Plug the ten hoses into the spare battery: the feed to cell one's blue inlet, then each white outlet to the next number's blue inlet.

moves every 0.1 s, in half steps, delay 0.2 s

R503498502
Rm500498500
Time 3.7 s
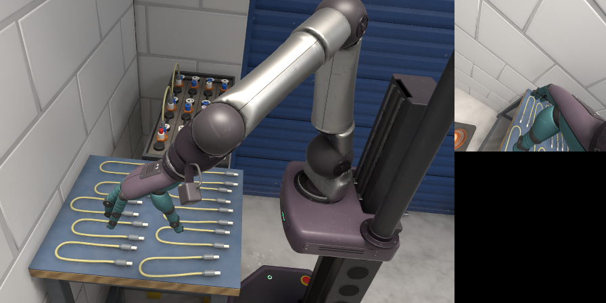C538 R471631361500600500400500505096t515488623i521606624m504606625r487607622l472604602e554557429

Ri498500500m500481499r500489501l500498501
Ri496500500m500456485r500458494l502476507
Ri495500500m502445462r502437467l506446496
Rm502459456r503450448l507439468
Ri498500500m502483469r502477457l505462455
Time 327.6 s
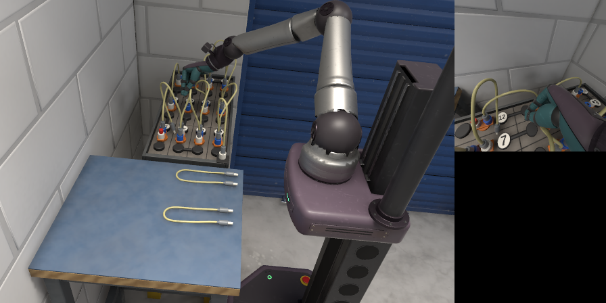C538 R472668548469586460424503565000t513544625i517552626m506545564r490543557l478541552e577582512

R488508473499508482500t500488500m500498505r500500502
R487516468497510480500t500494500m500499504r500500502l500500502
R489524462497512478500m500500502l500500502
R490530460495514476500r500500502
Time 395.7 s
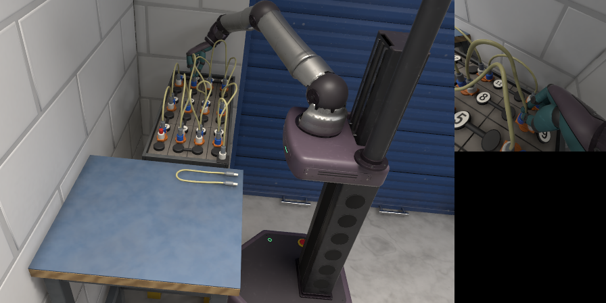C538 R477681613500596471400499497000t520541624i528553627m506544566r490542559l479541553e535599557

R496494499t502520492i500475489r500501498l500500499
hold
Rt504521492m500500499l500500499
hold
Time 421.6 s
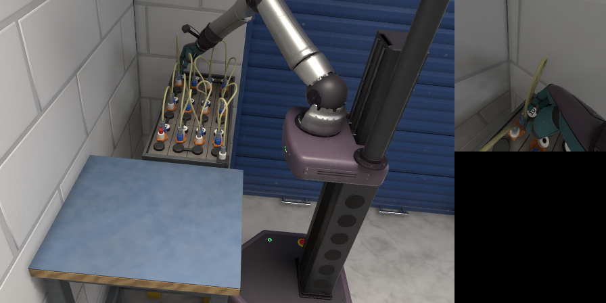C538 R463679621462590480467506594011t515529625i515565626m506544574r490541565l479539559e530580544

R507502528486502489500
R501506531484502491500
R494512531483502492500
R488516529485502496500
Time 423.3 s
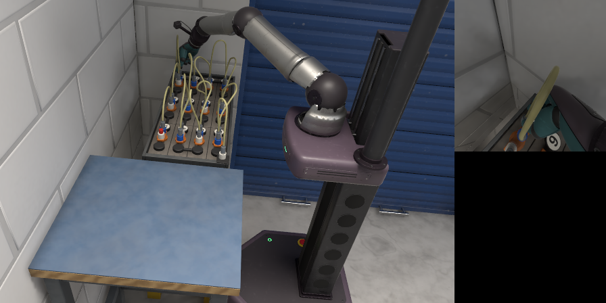C538 R457686629470588464469527591010t515529625i515565626m506544574r490541565l479539559e522602549

Rt500505500i501494500
Rt500505500i501494500
Rt500505500i501493500
R501498498t500506499i500497499
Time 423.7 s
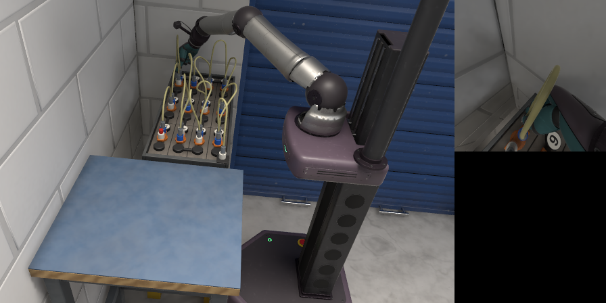C538 R457686629470588464469527591000t515536625i516557626m506544574r490541565l479539559e522602549

Rt500508499i500498499
Rt500507499i500496499
Rt500511497i501490497m500500499l500500499
Rt501512496i502488496m500500497r500500498l500500498
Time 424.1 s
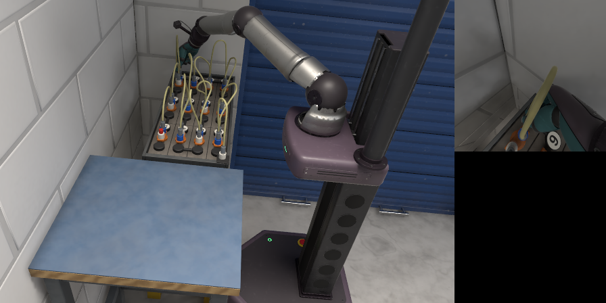C538 R457685629470588464469527591000t515537626i516554626m506544574r490541565l479539559e522602549

Rr500500497l500500497
Rm500500497
Rm500500497r500500497l501501498
R502498497m500500497l500501498
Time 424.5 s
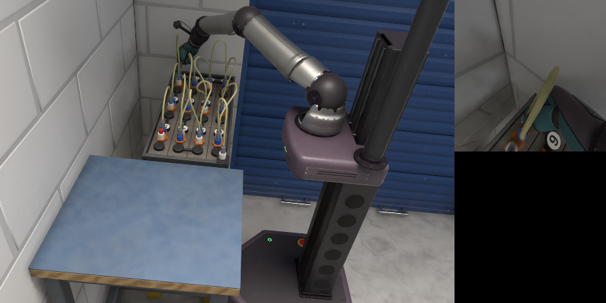C538 R457685629470588464469527591000t515538625i516555627m506544572r490541563l478539557e522602549

R502486497
R505476496503498500500l500500499
R515470496513498500500m500500499
R528470496523498500500
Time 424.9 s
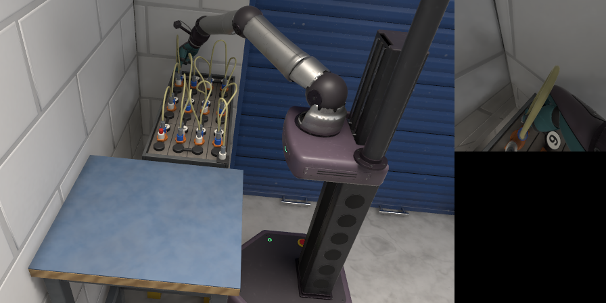C538 R457685629470588464469527591000t515538625i516555627m506544568r490541561l478540555e522601549

R540476493534498498500
R547484491540498497500
R548496489538498496500
R543508490534498495500
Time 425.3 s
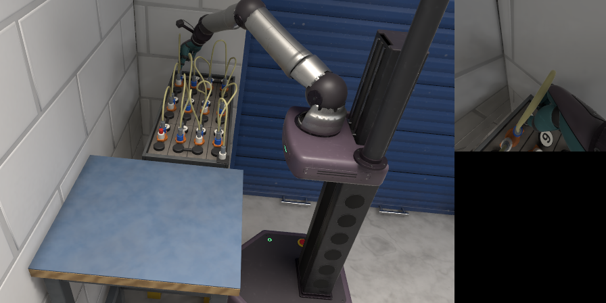C538 R461681629470592474468516593000t515538625i516555627m506544568r490541561l478540555e522594546

R530518493
R519522494512500497500
R511522496
R504520495
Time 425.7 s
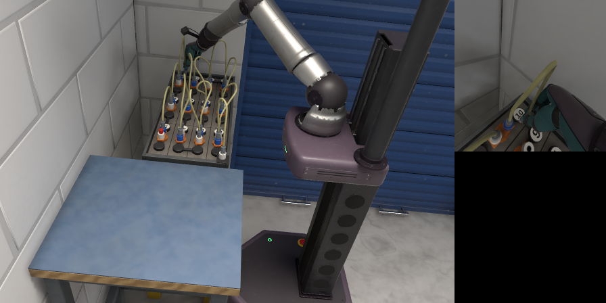C538 R467681629472595488467502594000t516538625i516555627m506544568r490541561l478540555e525584543

hold
hold
hold
R500500500500500500500
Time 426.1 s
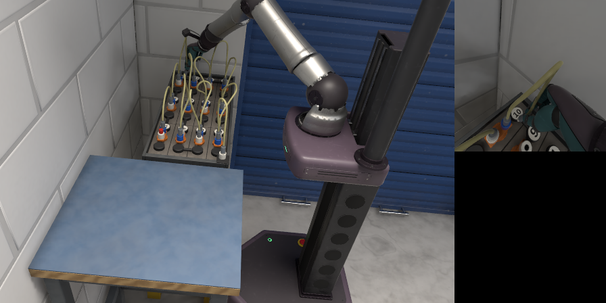C538 R468682629472596491467499595000t516538625i517555627m506544568r490541561l478540555e526584543

hold
hold
hold
hold
